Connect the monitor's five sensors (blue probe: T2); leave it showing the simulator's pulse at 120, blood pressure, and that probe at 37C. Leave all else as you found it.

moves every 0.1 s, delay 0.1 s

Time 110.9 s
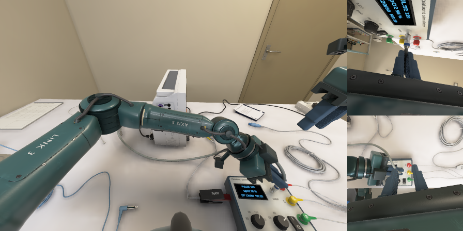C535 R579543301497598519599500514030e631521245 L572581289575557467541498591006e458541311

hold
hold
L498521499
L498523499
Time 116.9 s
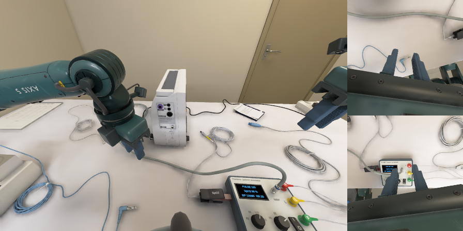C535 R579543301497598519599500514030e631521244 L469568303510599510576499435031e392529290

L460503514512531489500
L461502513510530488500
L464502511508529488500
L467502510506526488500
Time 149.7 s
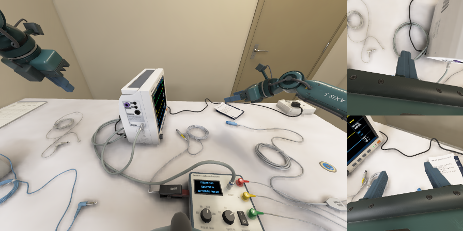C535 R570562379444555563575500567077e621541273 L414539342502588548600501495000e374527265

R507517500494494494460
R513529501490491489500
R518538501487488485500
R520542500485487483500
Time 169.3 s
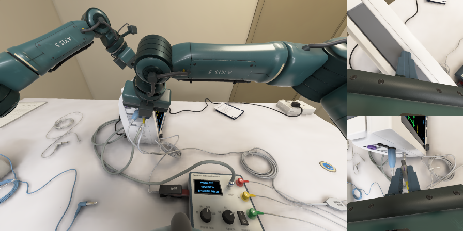C535 R473553328468582548594533507012e565513300 L469538377548580535556502417000e407524300

R462491493501513520500
R468495501502511517500
R476500511502508512500
R486504518501504506500
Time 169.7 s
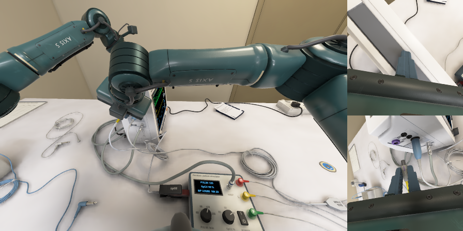C535 R459551329457571555583555493012e558513300 L469538377548580535556502417000e407524300

R493506519
R498504513
hold
hold
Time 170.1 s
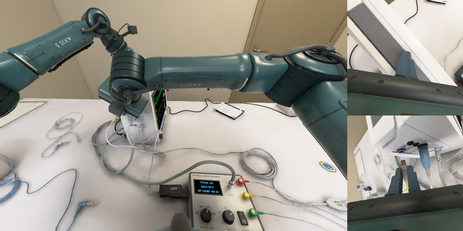C535 R457553334456570556582556493012e556516301 L469538377548580535556502417000e407524300

hold
hold
hold
R500500499
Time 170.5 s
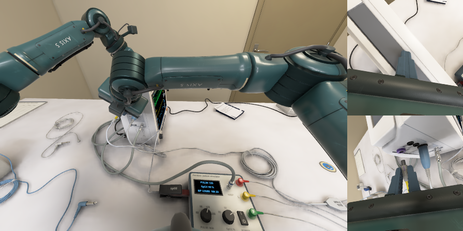C535 R457553334457570556582556493012e556516301 L469538377548580535556502417000e407524300

hold
hold
hold
R501500506500501501500 L500504500
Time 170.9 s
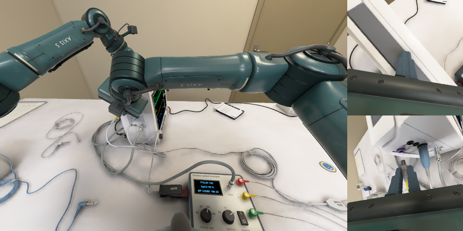C535 R457553334457570556582556493012e556516301 L469538377548580535556502417000e407524300

R501501512 L500507500
R501501513 L500510500
R501501509 L500512500
R501500507 L500513500
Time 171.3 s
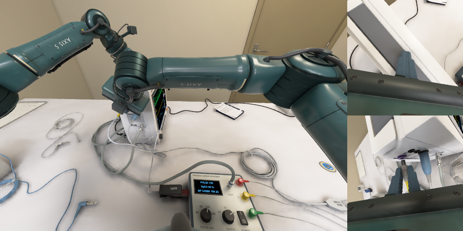C535 R458553339456570557582557492012e557517302 L469538377549579536556503417000e406524300

R500500506
R500501505
R500501503
hold
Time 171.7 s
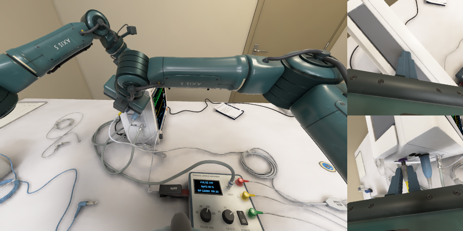C535 R458553339456570556582557493012e557517302 L469538377549579536556503417000e406525300

hold
R501501506 L500515500
R501501509 L500517500
R501501511
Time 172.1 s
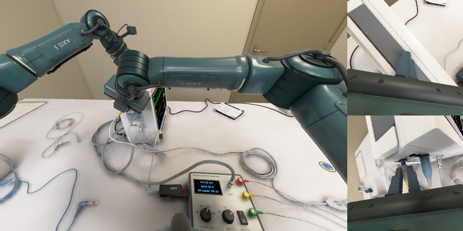C535 R458553340456570556582557493012e557518302 L469538377549579537557503418000e406525300

R501501512
R501501514
R501501516
hold
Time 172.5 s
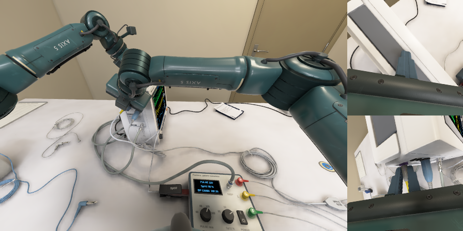C535 R458553342456571555582557493012e556518303 L469538377549579537557503418000e405525301

R501501513
hold
hold
R501501508
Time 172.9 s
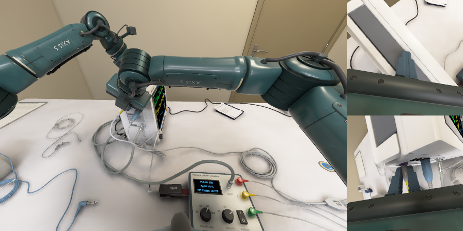C535 R458553342456571555582557493012e556518303 L469538377549579537557503418000e405525301

R501501503
R500501500501501500500
R500500498
R500500497
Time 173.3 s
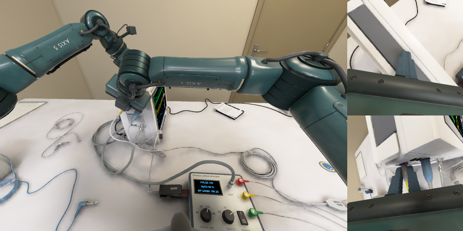C535 R458553341456570556582557493012e557518302 L469538377550579537557503418000e406525300

hold
hold
R500501501500500500500
hold
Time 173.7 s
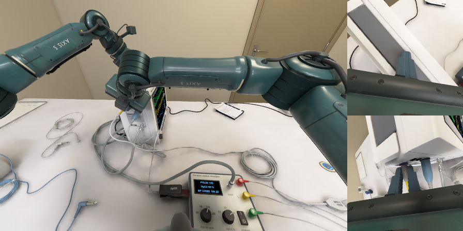C535 R458553341456570557582557493012e557518302 L469538377550579537557503418000e406525300

hold
hold
R500501501499500500514
hold
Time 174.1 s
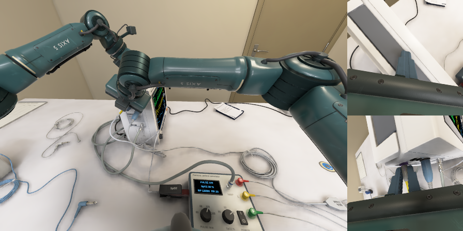C535 R458553341456570557582557493016e557518302 L469538377550579537557503418000e406525300

hold
hold
R502497499 L500512499
R508487494 L498499498
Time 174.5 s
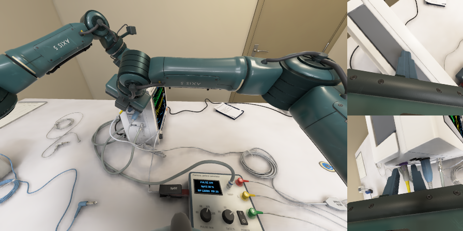C535 R458552341456570556582557492026e557518302 L469538377549579536557503418000e406525300

R514476489500500499500 L491488492496501502500
R520464483500499498500 L477479479498501502500
R524460486501496496500 L464483467499502502500
R532468501503490491500 L456497462498503502500
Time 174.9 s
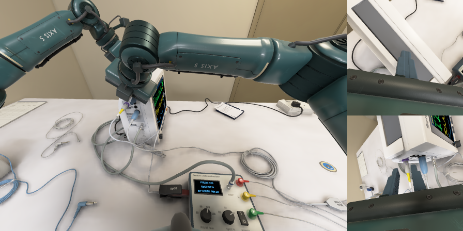C535 R466538335457571556584555495026e564511299 L460532368548581533555502416000e400522295

R537480516505485486500 L454509461498503501500
R540486524506483485500 L454514460498503501500
R539490525508483486500 L454514460498504502500
R540498527511484487500 L454514460498504502500
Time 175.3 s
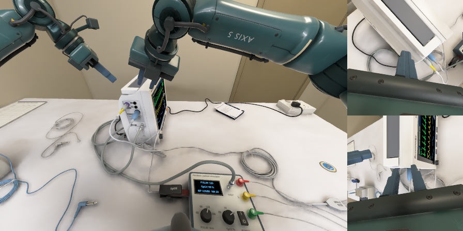C535 R483531343459575553591536520026e576510297 L441536351547583529551501414000e383529280

R539507528513484488500 L455515459498503502500
R539516530515485490500 L455516458498503502500
R537523530516487493500 L462520457498505501500
R537529531516488495500 L474527455499507498500
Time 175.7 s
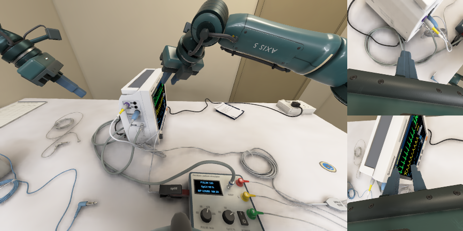C535 R500537356458569559588515545026e590519295 L422543333547584525546500411000e371535261

R533530529516489497500 L489534454501509496527
R529528525514491499500e529525489 L503539455502510495500
R523522519511493500500 L514541456501511495500
R516514513507496500500 L518541457500511497500
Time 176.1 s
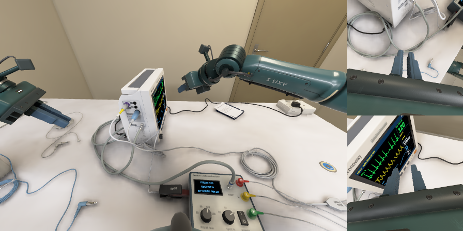C535 R513548367451557566581502559026e602530291 L423559313556580520533500406019e366541238

R509509508504498500500 L519541456500512499500e500506464
R504504504502499501500e503505499 L519540455500513501500e502506469
L518538456499512503500
R500499500500500500500 L518537459499512503500
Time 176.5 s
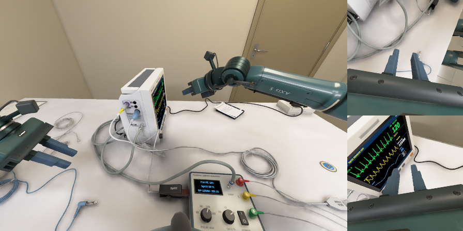C535 R515550369449554567580500561026e604533289 L431577294558581510516500401027e367543224

L514538465499510503500
L508534479499506502500
L504530490499503501500
L502527496
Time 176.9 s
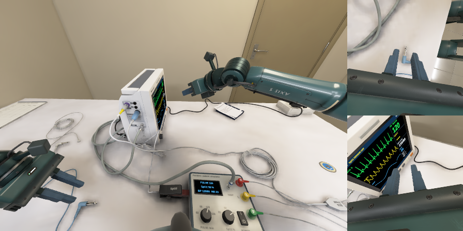C535 R515550369449555567580500561026e604532290 L436592284556583503506499400027e367542219

L500520499
L499510500
hold
hold
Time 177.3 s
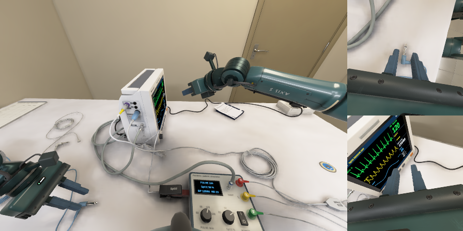C535 R515550369449555567580500561026e604532290 L436597284556583503506499400027e367541219

hold
hold
L500499500
hold
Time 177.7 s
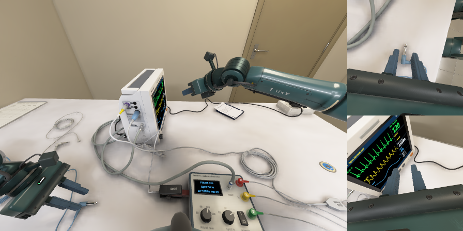C535 R515550369449555567580500561026e604532290 L436597284556583503506499400027e367541219

L500499500
hold
hold
hold
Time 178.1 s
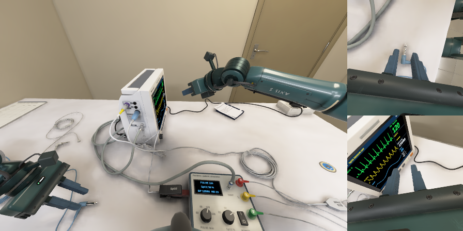C535 R515550369449555567580500561026e604532290 L436597284556583503506499400027e367541219

L500502500
L500504500
L500506499e499503499
L501506499500501500500
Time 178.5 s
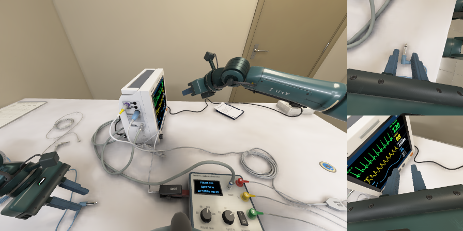C535 R515550369449555567580500561026e604532290 L436598284556583503506499400027e367541219

L501505500
L501505500
L500506500
L500506500
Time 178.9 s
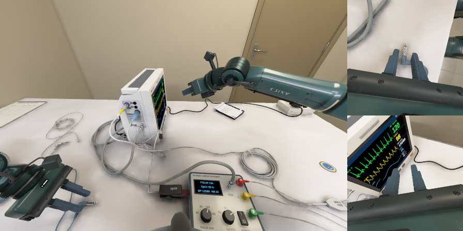C535 R515550369449555567580500561026e604532290 L436600284556583502505499400027e367541220

L500505499
L501505499
L501506500
L500506500
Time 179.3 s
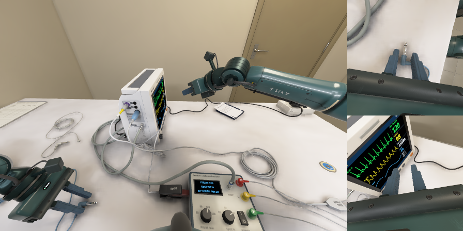C535 R515550369449555567580500561026e604532290 L436603283556583502505499400027e367541221

L499505500
L500506500
L500500500
hold
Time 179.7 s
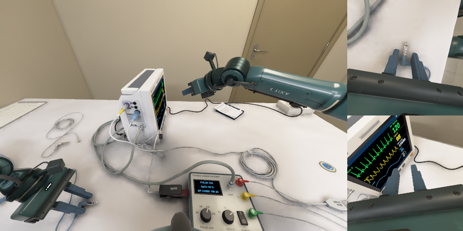C535 R515550369449555567580500561026e604532290 L436603283556583502505499400027e367541221

hold
L500500500
hold
hold
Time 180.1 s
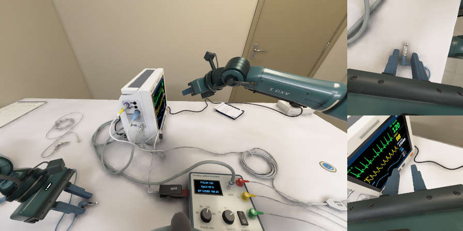C535 R515550369449555567580500561026e604532290 L436603283556583502505499400027e367541221

L500500501501501500473
hold
L500500500500500500500
hold
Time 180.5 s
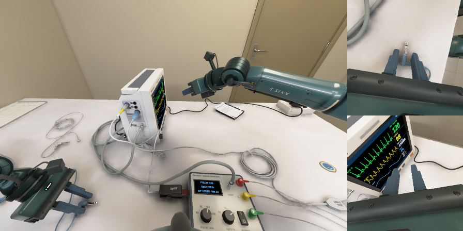C535 R515550369449555567580500561026e604532290 L436603284556583502504500400025e367541221

hold
hold
hold
hold
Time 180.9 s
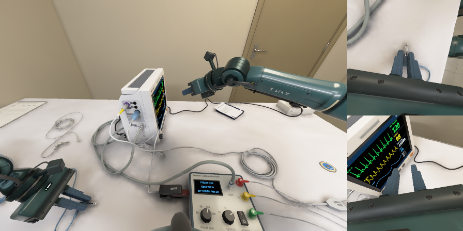C535 R515550369449555567580500561026e604532290 L436603283556583502505500400010e367541221

hold
hold
R500486500 L498488504
R499470501 L495474508500499500500
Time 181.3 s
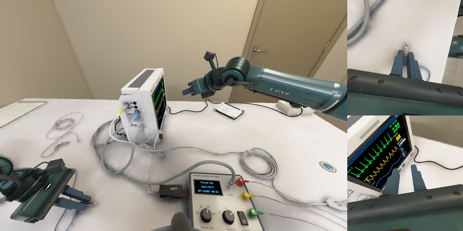C535 R515548369449555567580500561026e604531289 L436601284556583502504499400010e367541221

R493454501500498500500 L493460516500494500500
R484450502500495500474 L491453524500489500500
R464461505501488501500 L490450533500483500500
R445480508501482501500 L490452538500478500500
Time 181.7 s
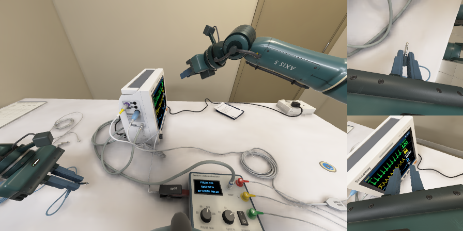C535 R507529370443554562574500568012e596524294 L432582294555583511520500402010e367542223

R434492509501479501500 L490452540501476500500
R433496508502478502500 L490450538501476501500
R436497508502479503500 L491448532499477505500
R441500508501481502500 L494446526498477509500
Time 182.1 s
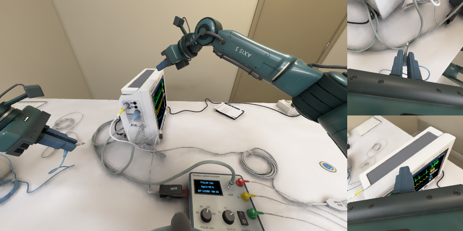C535 R479526374425552541549500587000e571527303 L428561309544585528552501415010e366541236

R457510505501486501500 L496444518496479513500
R475519502501492501500 L498444510494481515500e515477565
R491518502 L501455504494486513500e517475552
R498511501 L502469500495491510500e516476535
